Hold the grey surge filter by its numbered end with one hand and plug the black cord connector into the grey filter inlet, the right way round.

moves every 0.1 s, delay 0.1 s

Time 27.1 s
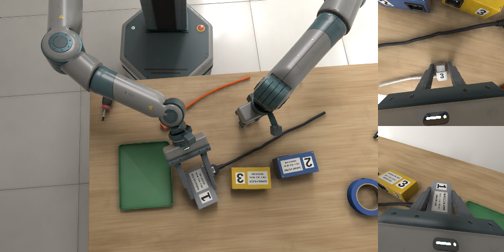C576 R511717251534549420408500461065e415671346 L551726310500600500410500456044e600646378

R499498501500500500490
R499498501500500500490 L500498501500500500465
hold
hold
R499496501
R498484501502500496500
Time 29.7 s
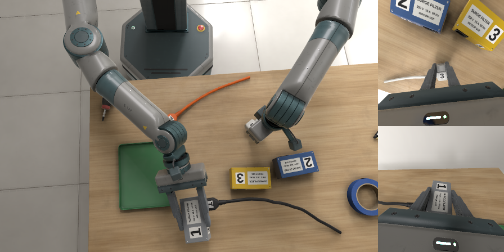C576 R505705229523549416403520485065e430669349 L557721297500600501424500435028e595645374

R501531504497500517500 L509509478499487499500
R500524503498500511500 L506511485499491500500
R499517503499500506500 L504511491499494500500
R499510503 L502508496
hold
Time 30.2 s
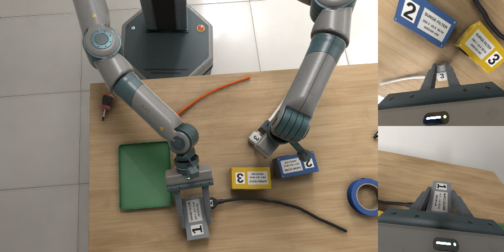C576 R506717229514550414401501485065e440675351 L560725290500600501434500425028e590648369

hold
hold
hold
R498498503500500500520 L499499501500500500524
R499499503
hold
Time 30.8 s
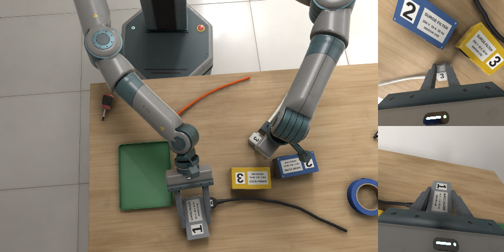C576 R506717229514549414401500485073e440675351 L560726289500600500435500424029e590649369

hold
hold
R497490506 L500490502
R496475512e486482496 L501478503e499499499
R495459520e474469493 L503464507e500484505
